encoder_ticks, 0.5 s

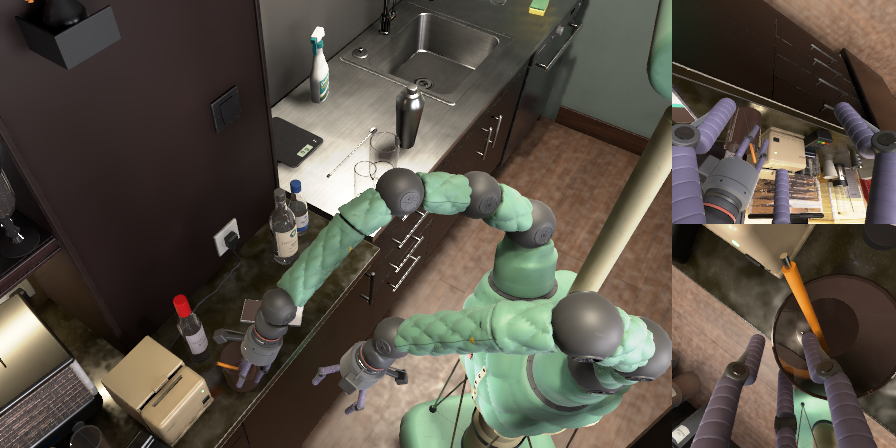R joints -11 53 10 69 149 -29 11, 734 -21 84, 40 14 -91, 35 -94 0, 39. L joints -14 7 30 104 -51 25 71, 537 88 179, 42 -8 -90, -23 95 -19, 92. Torso joints 296. Camera 629 618 1367, -11 -63 -77, -99 17 0
1922,2654,2159,2838,3748,1714,2174,39,1884,2133,2390,3232,1462,2337,2851,92,296

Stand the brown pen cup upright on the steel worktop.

1923,2657,2155,2834,3758,1707,2165,0,1884,2133,2390,3232,1462,2337,2851,92,296
